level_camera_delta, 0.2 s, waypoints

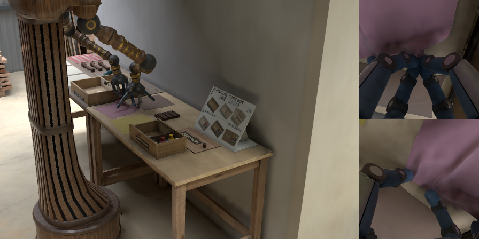R -304 1165 3038, 0 100 0, -54 0 84, 36, tips 0 -28 179, 146 0 157, 0 28 179, -146 0 158. L -406 1141 3142, 23 97 -9, -95 24 18, 1, tips 0 12 179, 13 -1 179, 1 -8 182, -10 1 181. Base. Camera 2045, 0 39 92, 100 -1 0

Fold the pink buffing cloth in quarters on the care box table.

R499502501500500500501i500500501m500500501r500500500 L500500500500500500499t500491495i486501492m498519489r518499489 B500500500
